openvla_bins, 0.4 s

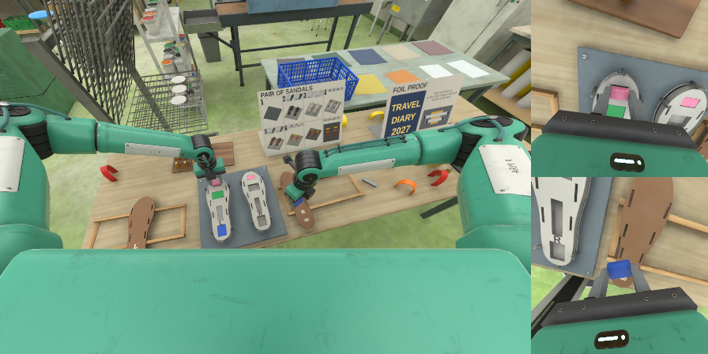R 119 84 667, 0 55 83, 75 -55 37, 41. L -214 19 762, 0 55 83, 97 -21 14, 33. Base. Head 0 57. Camera 1506, 0 -54 -84

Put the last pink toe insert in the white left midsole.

128 128 128 128 128 128 86 128 131 133 128 128 128 67 128 128 128 128 128
